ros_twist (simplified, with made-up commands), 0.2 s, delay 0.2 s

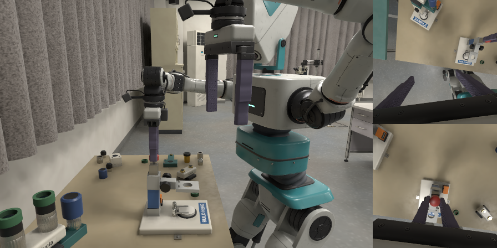R 496 12 979, 2 -1 -100, -29 -96 0, 30. L 400 331 1180, 0 0 -100, 0 -100 0, 128. Base. Camera 641 820 1284, -30 -93 -24, -95 30 0

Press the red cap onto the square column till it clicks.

right_twist: {linear: {x: 0.001, y: -0.003, z: -0.023}, angular: {x: 0.00, y: 0.01, z: 0.01}}
right_gripper: {position: 0.000}
left_twist: {linear: {x: 0.000, y: 0.000, z: 0.000}, angular: {x: 0.00, y: 0.00, z: 0.00}}
left_gripper: {position: 0.128}
cmd_vel: {linear: {x: 0.000, y: 0.000}, angular: {z: 0.00}}
